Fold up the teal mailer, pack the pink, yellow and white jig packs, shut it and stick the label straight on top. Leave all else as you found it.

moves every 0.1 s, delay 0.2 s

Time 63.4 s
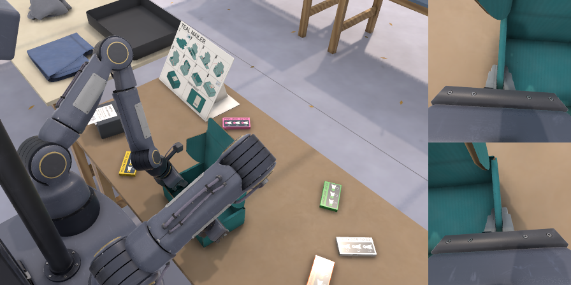C545 R510767422543586529556500417009e518649388 L476767470542586530555502417009e432652491

R500511501
R500510500 L500499499
R501510500
hold
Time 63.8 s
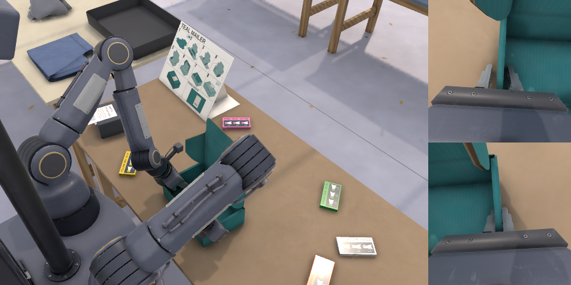C545 R510768422543586529556499417010e518650388 L476768471542586530555503416030e432652491

R501509501
hold
hold
hold
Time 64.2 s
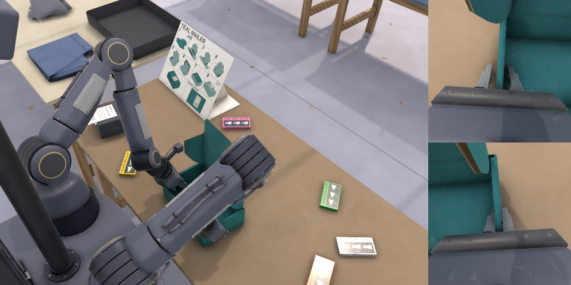C545 R510768422542586528556499417010e518650389 L476768471542586531555503416030e432652491

R501506501501500500521 L492480494498499503500e488477493
R500503501501499500500 L485462489495498505500e475453481
R501503501501499499500 L481452486494498506500e466440471
L479454487493499504540
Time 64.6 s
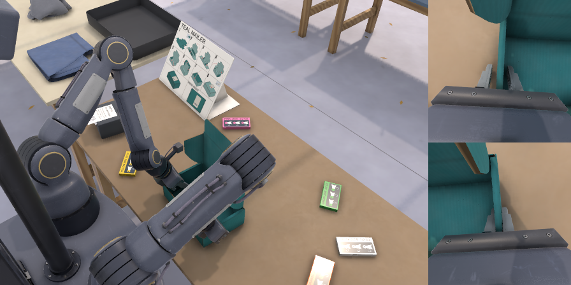C545 R509769422542586528556500417010e518650388 L474765470540587530555503417030e431649490

R501502501 L472462496493502498540
L463474506494505491540
R497494499500500500500 L463486516495507488540
R492482495499500501500 L473495524496508489540
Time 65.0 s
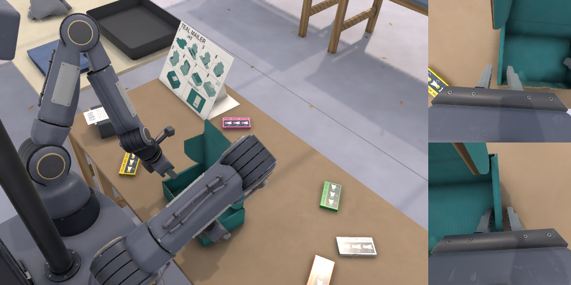C545 R509769422542586529557500418031e518649388 L466747466537590522555498417030e413628480

R488470492498500503500 L481500530497508490540e448508512
R486465490497500504500 L490502533498508496540e472504505
R486463489497500505500 L504503536500508504540e508495495
R486463487497500505540 L518503539501507509535
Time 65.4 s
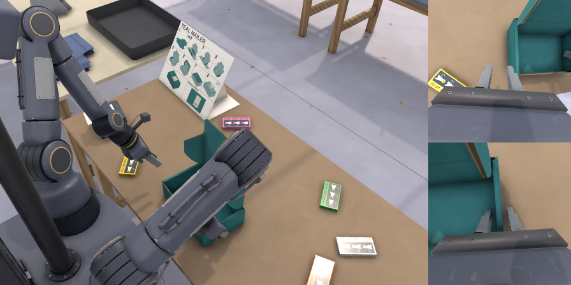C545 R507762421539588527557499418031e515642385 L454744475552584512545484412036e387627483

R490469477503501507540 L524502539502507511500
R494477464509502509540 L524501538502507512500
R501485458512503511540 L524500537502506512500
R511493467511503510539e496493440 L520501533502505511500
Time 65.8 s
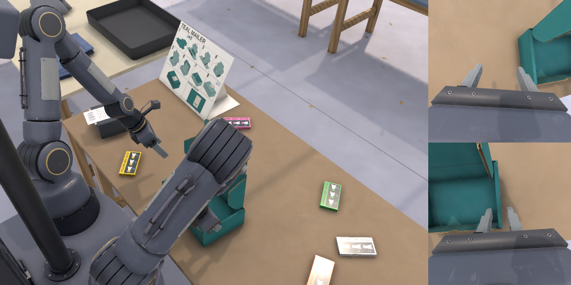C545 R501747415533591525557502418031e504625371 L459745491545589506536488408078e396624480

R521499476510502509500e498500452 L517502530501505510500
R526502480509502509500e502505457 L516502529501505509500
R535503488510502510500e509513458 L520502534501505510500
R547503499511501511500 L525502541500506512500
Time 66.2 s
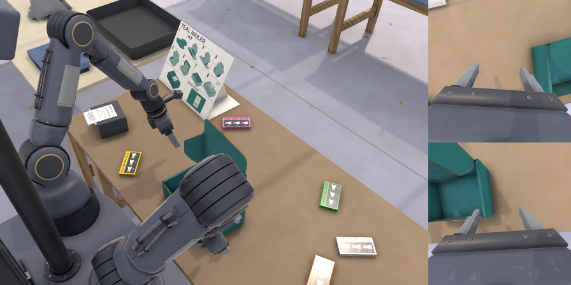C545 R506744401521590539552524418085e502621346 L468746505531595504530495405085e416625475

R556504505506503510500 L528503545500507514500
R556503508498505508500e515508513 L527503544500507513500
R549501510491506505500e510500536 L524502541500507511500
R547501509488507504500 L522501539500506508500
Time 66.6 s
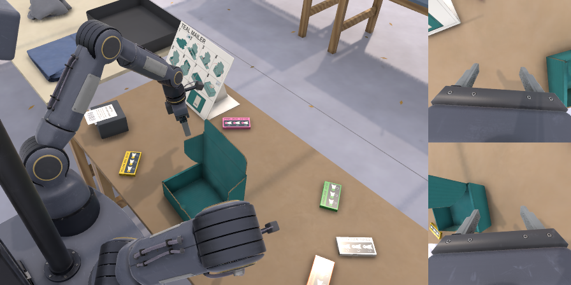C545 R524745399509587549544541420085e507627332 L478747521515599502521499402085e431635477

R545501509489507503500 L522501537499506506500
R547502509489508504500 L518501532499505504500
R554502510487509504500 L510501518500503502500
R559502511486510504500
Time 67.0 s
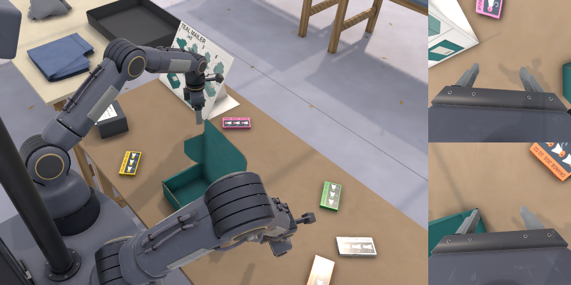C545 R544746403506593536534532411085e511628347 L488748538501600500512500401085e442653484

R562502511485510504500
R559502511486510504500
R553502511488509503500
R550502510489509502500
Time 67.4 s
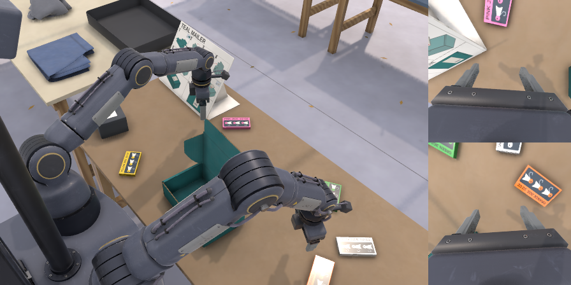C545 R569747407503599516519515403085e518637365 L491748542499600500509500400085e444660486

R535501507492507501500
hold
R503498500
hold
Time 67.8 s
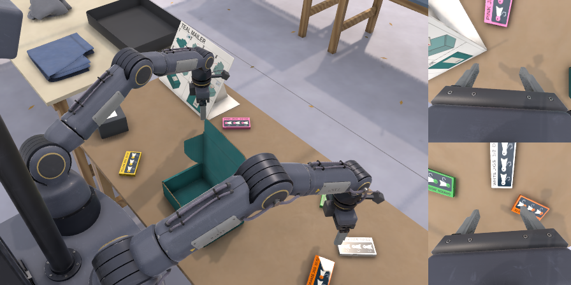C545 R589748412499600500507500400085e526655379 L491748542499600500510500400085e444660486

hold
hold
B505500498
B517499492
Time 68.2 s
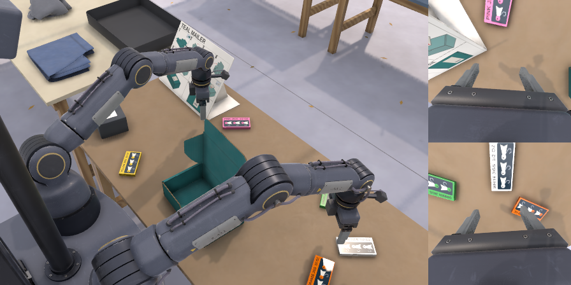C545 R590748412500600500506500400085e526655379 L491748542499600500510500400085e444660486

R500500500 B531499485
B542498480
B546498478
B543498480
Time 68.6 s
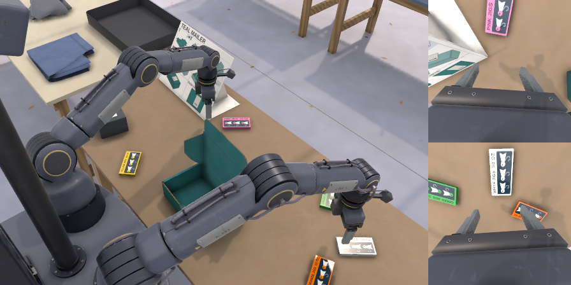C545 R595748412500600500504500400085e531656381 L499748544500600500507500400085e452660489

B532498484
B518499491
hold
L497498499
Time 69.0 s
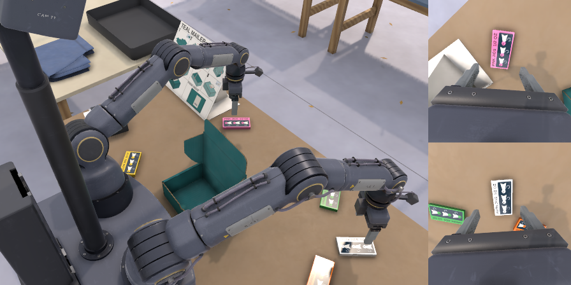C545 R611749412500600500498500400085e545655384 L523749550499600500502500400085e471659497

hold
hold
hold
hold
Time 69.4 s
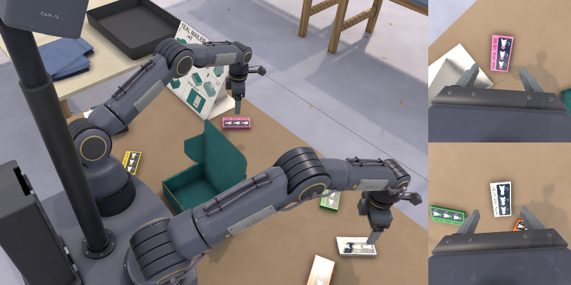C545 R611748411500600500498500400085e546655384 L524748550500600501501501400085e473659497

hold
R495518497500500500496 L498519498500501500496
R493538494500501500491 L498539496500501499491
R493550494 L498550496
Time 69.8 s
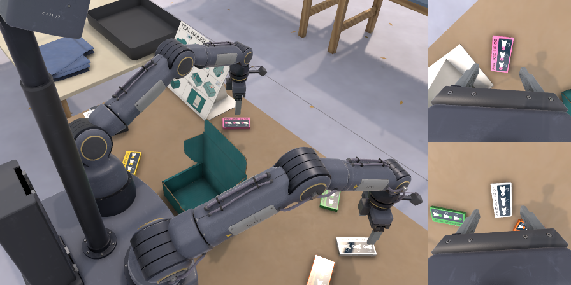C545 R612748411500600500498500400085e546655384 L524748550499600500501500400085e473660498

R496545497 L499544498500501499500
R497533499 L499533499
R499519499501500499476 L499519499500500500476
R499508499 L499508499
